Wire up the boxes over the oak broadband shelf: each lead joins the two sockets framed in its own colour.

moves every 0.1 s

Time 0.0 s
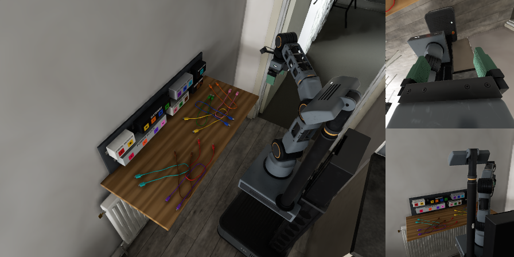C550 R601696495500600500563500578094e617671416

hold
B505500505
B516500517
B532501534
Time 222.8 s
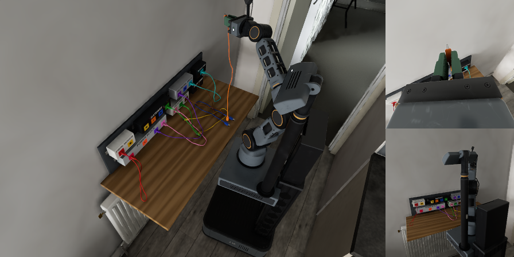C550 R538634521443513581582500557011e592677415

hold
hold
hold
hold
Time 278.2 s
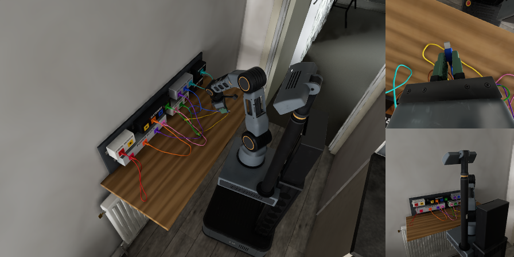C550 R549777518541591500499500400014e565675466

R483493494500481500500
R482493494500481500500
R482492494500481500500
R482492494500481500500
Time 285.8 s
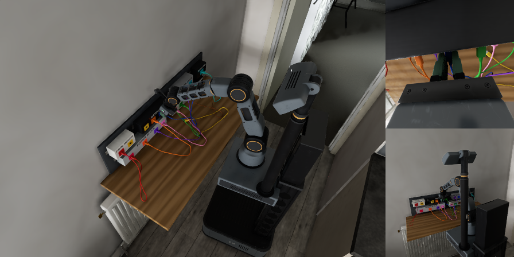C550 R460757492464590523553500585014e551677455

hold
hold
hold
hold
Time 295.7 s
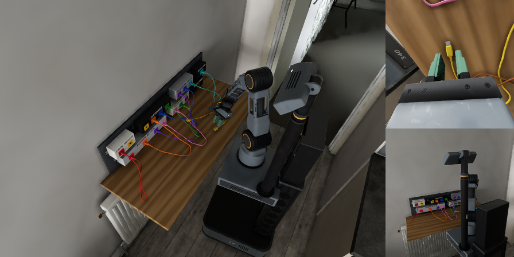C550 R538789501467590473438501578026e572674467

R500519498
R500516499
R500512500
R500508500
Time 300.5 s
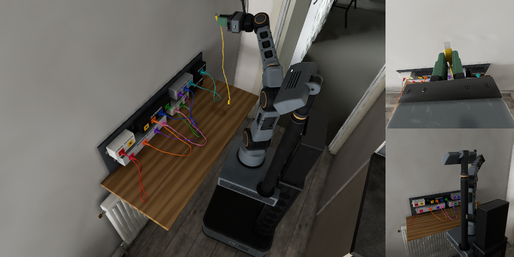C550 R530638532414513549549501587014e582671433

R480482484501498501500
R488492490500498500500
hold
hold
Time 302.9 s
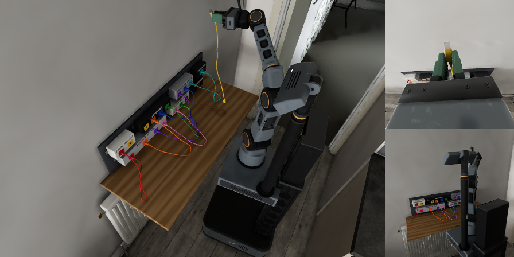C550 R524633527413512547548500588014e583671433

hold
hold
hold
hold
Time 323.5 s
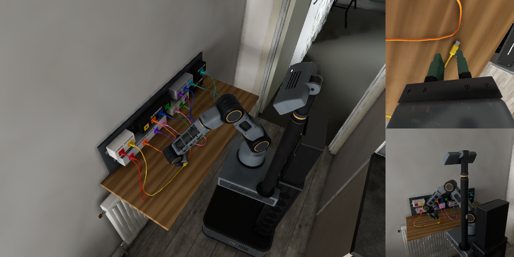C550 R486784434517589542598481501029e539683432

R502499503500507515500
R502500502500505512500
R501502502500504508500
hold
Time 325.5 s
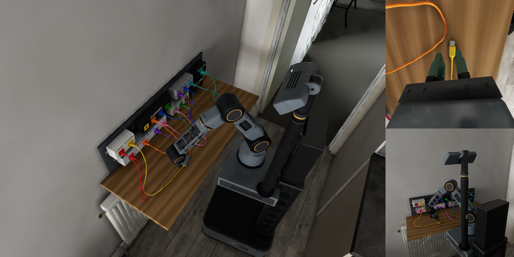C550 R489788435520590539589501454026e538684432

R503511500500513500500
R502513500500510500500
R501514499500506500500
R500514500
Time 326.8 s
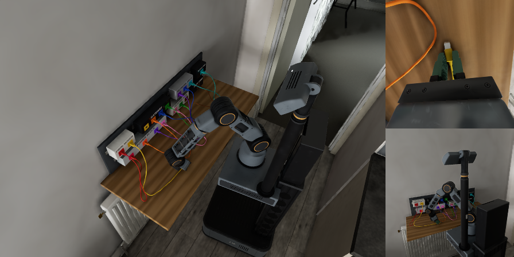C550 R490796435526590535581500441014e533688431

hold
hold
hold
R500491501
R499481501500499500500
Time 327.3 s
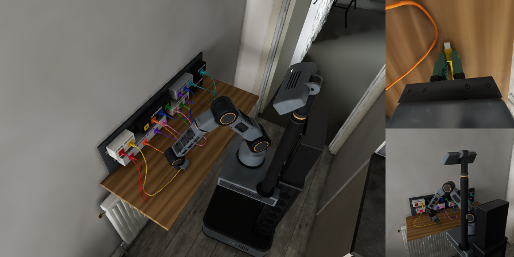C550 R490794435525590535581500441014e533688432

R499474502500493500500
R498474502500487500500
R495476504500483500500
R492478507500482500500
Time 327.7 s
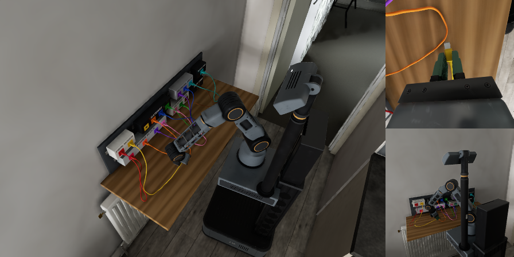C550 R488784436518590539590500457014e540683433

R489481510500481500500
R486484512501481500500
R484486513501481500500
R484487514500481500500
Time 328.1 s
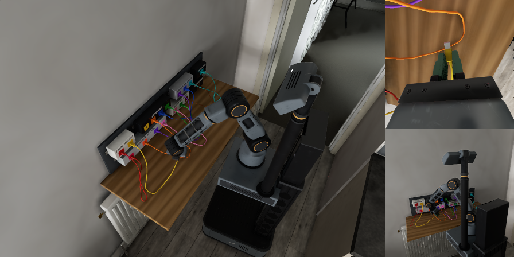C550 R482777441507590543599500483014e544680435

R484487514500481500500
R484487514500481500500
R483488513500482500500
R483487513500482500500
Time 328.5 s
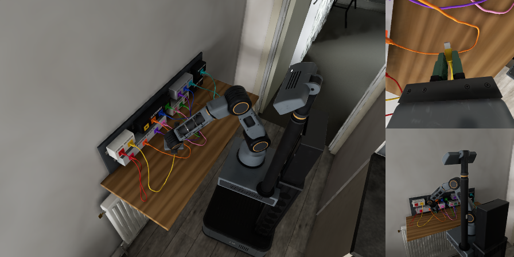C550 R475772447496590543600500510014e546679438

R484487513501481501500
R484487513501481501500
R484488513500481500500
R483487513500481500500
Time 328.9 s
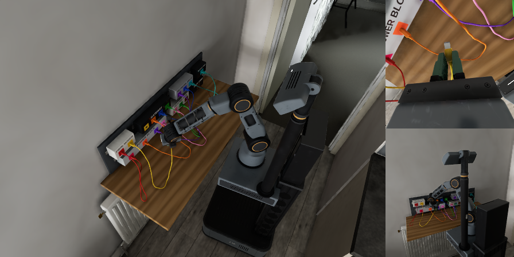C550 R469767452484590540593500537014e549677440

R484487513500481500500
R484487512500481500500
R484487512500481500500
R484487512500481500500
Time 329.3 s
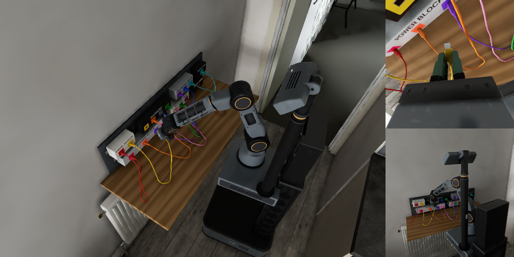C550 R462761457473590534580501561014e550677443

R484487513500481500500
R484488513500482500500
R485490511500483500500
R486492509501485500500
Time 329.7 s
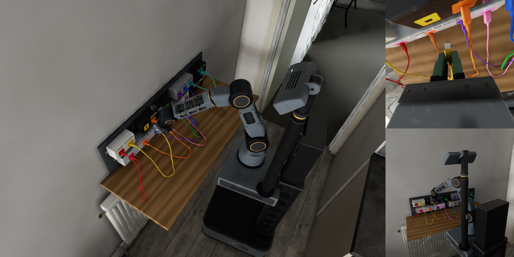C550 R455757462466590526562501579014e550677445

R487494508501488500500
R489496507500492500500
R494498504500496500500
R498500502
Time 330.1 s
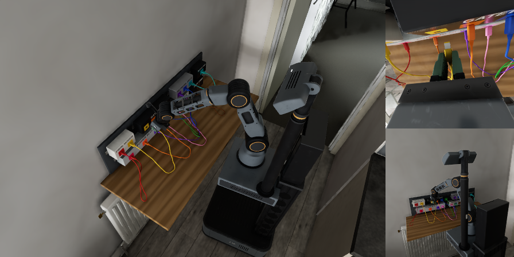C550 R452755464463590523554500584014e548677447

R500500500
hold
hold
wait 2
R497501498
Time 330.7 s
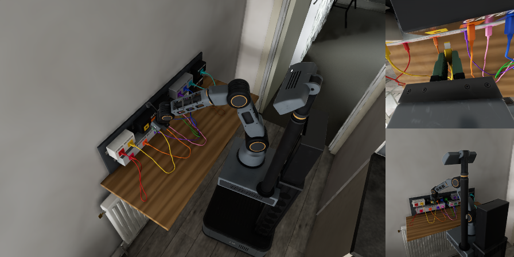C550 R452755464463590523554500584014e548677447

R493502497
R490503496499499499500
R490503497
R491502499
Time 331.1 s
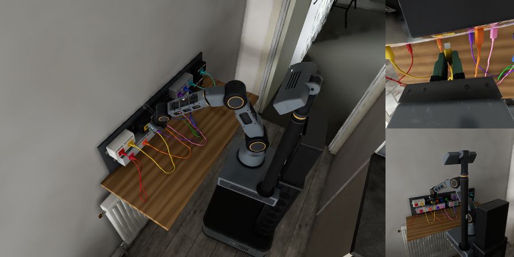C550 R448757463464591522553500585014e545679446

R492501501
R494500503
R496500503
R497499502
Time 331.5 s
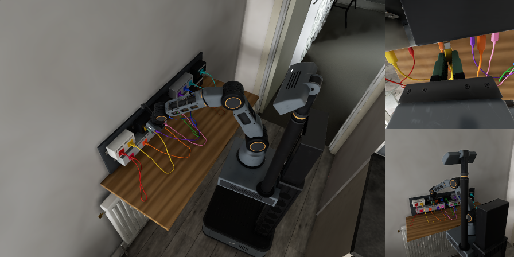C550 R445757464464591522553500585014e543680447

R496500502
R496500503
R495500504501500501500
R494501504
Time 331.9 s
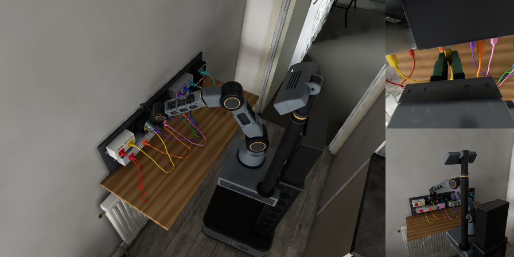C550 R444757465464590523553500585014e542681447

R493501504
R493500505500500501500
R491501506
R490501507501500502500
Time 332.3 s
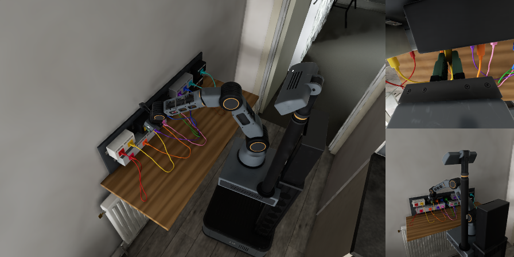C550 R443757465464591523553500585014e540682447

R490501507
R492501506
hold
hold
R495501503
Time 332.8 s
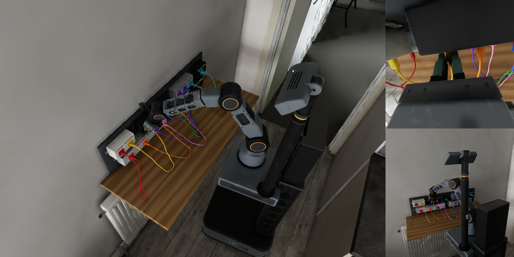C550 R443757466464590523553500585014e540682448

R497500501500500501500
R499500500
R501500499500500500500
R502500499
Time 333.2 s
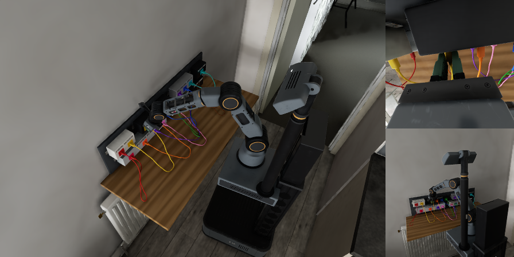C550 R443757466464590523553500585014e540682448

hold
R501500498
hold
R500500500500500500500 B500500500
hold
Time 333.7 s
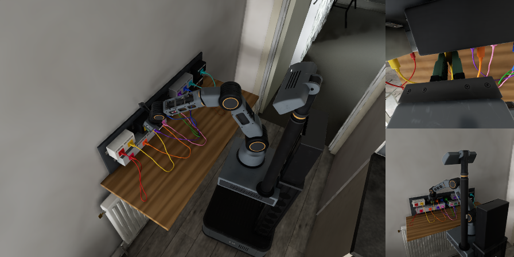C550 R443757466464590523553500585014e540682448

hold
hold
R501500500500500500510
hold
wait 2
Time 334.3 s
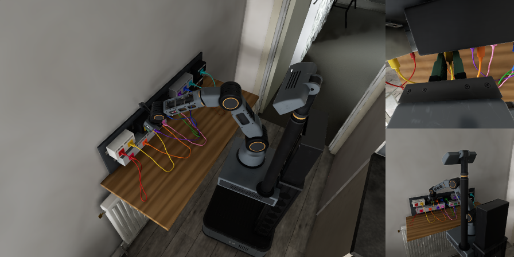C550 R443757466464590523553500585017e541681448

hold
hold
R500499500500500500506
R505495496
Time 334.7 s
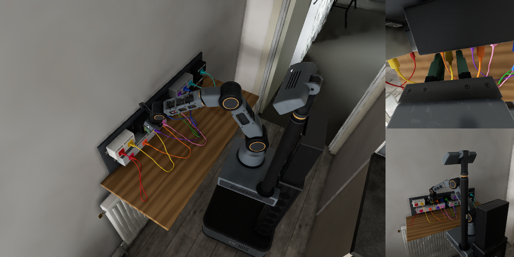C550 R443757466464590523553500585028e541681448

R511490492
R518482488
R523475485
R527469483
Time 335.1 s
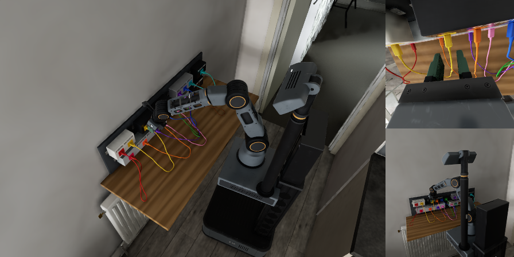C550 R449750461463590523553500585030e548677446

R528464483
R526465485
R522469486499500499534
R518477488
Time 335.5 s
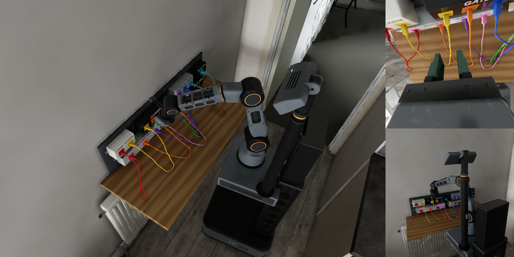C550 R460736455464590522553500585030e562673444

R513485491500500500500
R508493495
hold
hold
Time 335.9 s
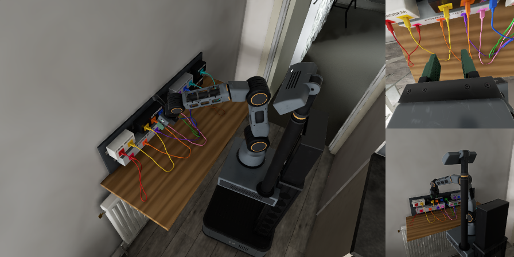C550 R464732452463590523553500585050e566672444

hold
hold
hold
hold
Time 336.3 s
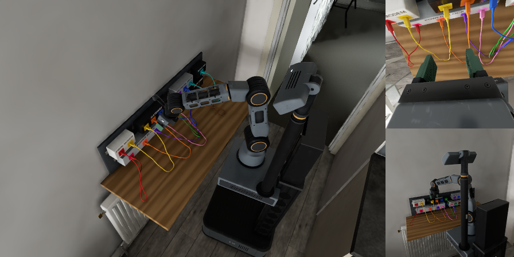C550 R464732452464590522553500585064e566672444

hold
hold
hold
hold
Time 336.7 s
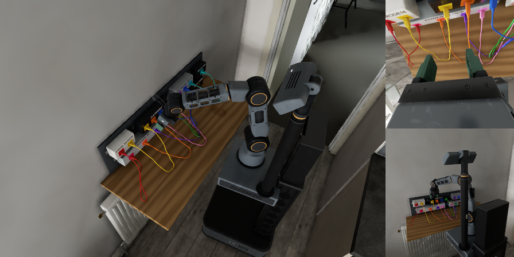C550 R464732452464590522553500585064e566672444

hold
hold
hold
hold
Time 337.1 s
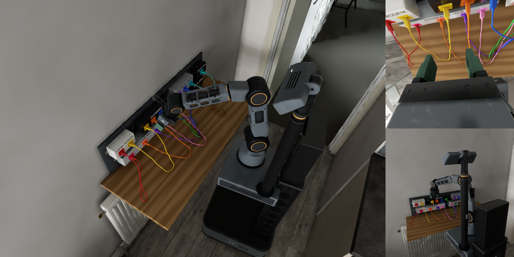C550 R464732452464590522553500585064e566672444

done
